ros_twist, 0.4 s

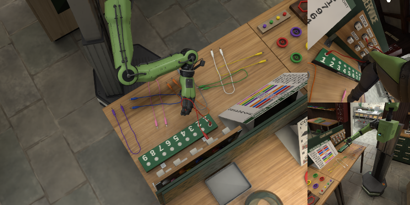R 274 -541 977, -36 -26 -90, 8 -96 25, 96, tips 15 -12 123, 21 102 125, 3 107 125, -12 107 121. Base. Camera 131 -1115 2512, 0 36 -93, 99 -16 -6

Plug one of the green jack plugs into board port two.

twist: {linear: {x: 0.030, y: 0.046, z: 0.118}, angular: {x: -0.20, y: -0.22, z: 0.44}}
gripper: {position: 0.096}
thumb: {thumb_x: 0.000, thumb_y: 0.000, thumb_z: 0.000}
index: {index_x: -0.003, index_y: -0.012, index_z: 0.003}
middle: {middle_x: 0.001, middle_y: -0.003, middle_z: 0.001}
ring: {ring_x: -0.002, ring_y: -0.002, ring_z: 0.002}
cmd_vel: {linear: {x: 0.000, y: 0.000}, angular: {z: 0.000}}
